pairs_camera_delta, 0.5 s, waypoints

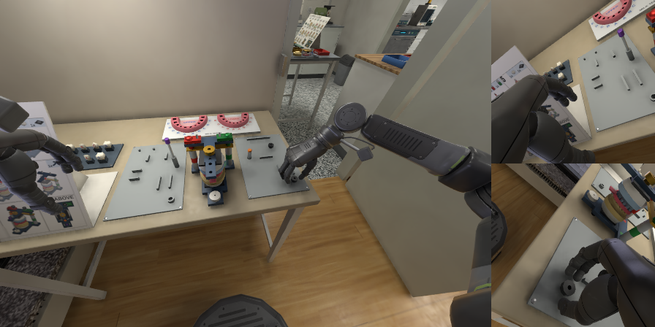R 158 45 527, -4 69 72, -98 12 -17, 32, tips 15 23 125, 24 70 125, 7 70 126, -10 40 67, -21 39 60. L -313 36 279, -4 69 73, 36 69 -63, 74, tips 15 -2 124, 24 -91 126, 7 -92 125, -10 -40 66, -21 -39 59. Base. Camera 1251, 4 -69 -72

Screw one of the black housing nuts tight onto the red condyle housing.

R: position x=+0 y=+0 z=+0 grip=-18 thumb thumb_x=+0 thumb_y=+10 thumb_z=+0 index index_x=+0 index_y=-9 index_z=+0 middle middle_x=+0 middle_y=-11 middle_z=+0 ring ring_x=+0 ring_y=-1 ring_z=+0 little little_x=+1 little_y=+0 little_z=+0 | L: position x=+0 y=+0 z=+0 grip=+1 thumb thumb_x=+0 thumb_y=+0 thumb_z=+0 index index_x=+0 index_y=+0 index_z=+0 middle middle_x=+0 middle_y=+0 middle_z=+0 ring ring_x=+0 ring_y=+0 ring_z=+0 little little_x=+0 little_y=+0 little_z=+0 | base forward=+0 left=+0 turn_left=+0.0
